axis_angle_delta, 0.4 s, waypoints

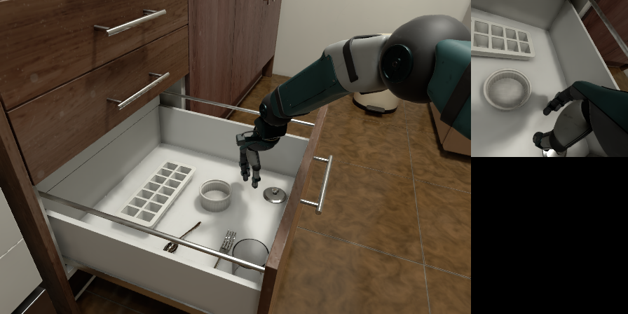R 627 -377 69, -21 20 -96, 75 -60 -29, 46, tips 15 21 124, 21 69 125, 4 94 125. Camera 337 252 625, 39 -72 -58, -86 -51 6

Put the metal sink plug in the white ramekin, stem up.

position: 0.1 -0.8 -0.5; rotation: -0.50 -0.10 0.86 15.4; gripper: 3.3; thumb: 0.0 0.3 0.0; index: 0.0 0.0 0.0; middle: 0.0 -2.0 0.0
